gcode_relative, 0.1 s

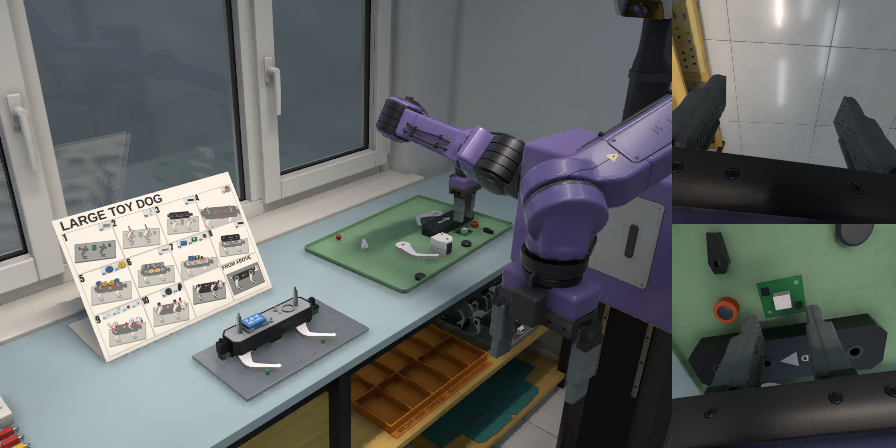R -215 -583 777, 0 0 -100, 99 17 0, 38. L 492 151 1017, 0 0 -100, 0 100 0, 94. Base. Camera 1026 476 1461, -54 -73 -41, -80 60 -1

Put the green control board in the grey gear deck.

T1 G91 G1 X0.0 Y1.8 Z-7.2 A0.0 B0.0 C0.0 S24.9
